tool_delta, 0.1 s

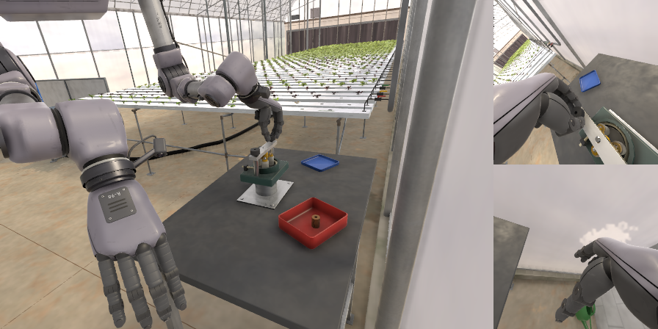R -148 279 269, 0 100 0, 56 0 -83, 96, tips 15 -12 123, 26 105 124, 5 106 125, -16 106 122, -40 102 103. L 52 247 742, 0 100 2, -68 2 -73, 18, tips 15 -32 124, 22 -64 125, 5 -65 125, -12 -42 56, -28 -39 51. Camera 412, -3 41 91, 100 8 0

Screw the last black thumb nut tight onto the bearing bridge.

R500500500 L499500500498502546485t501483494i499508498m500509496r500500500l500500501
